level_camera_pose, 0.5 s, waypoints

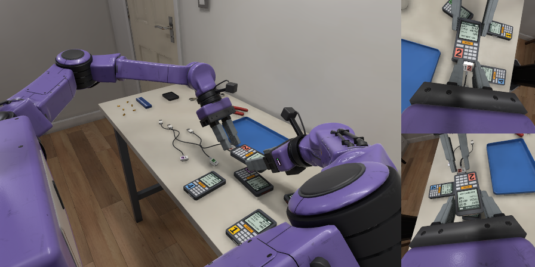R 136 426 587, -51 59 63, 77 0 63, 60. L 66 417 658, 40 78 -49, -77 0 -63, 25. Camera 1299, -2 50 86, 100 4 0
R534606397449559563577500563060 L517604414540578451423500437025

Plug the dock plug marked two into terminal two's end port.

R534606397449559563578500563049 L518604412541577450423500437000
